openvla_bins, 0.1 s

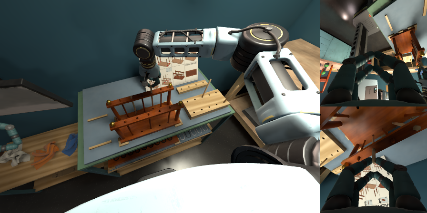R -42 -122 586, 3 34 94, -99 -14 8, 4, tips 19 -9 132, 19 11 132, -19 7 130, -19 -6 130. L -449 114 364, 59 55 59, 24 -81 53, 0, tips 19 8 130, 19 -5 130, -19 -8 130, -19 6 131. Base. Head -16 57. Camera 1471, 0 -55 -84

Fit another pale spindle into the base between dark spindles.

128 129 129 128 128 128 0 128 127 129 128 128 128 128 128 128 128 127 129 128 128 128 128 128 128 0 128 128 128 128 128 128 128 128 128 128 128 128 128 128 128 128 128
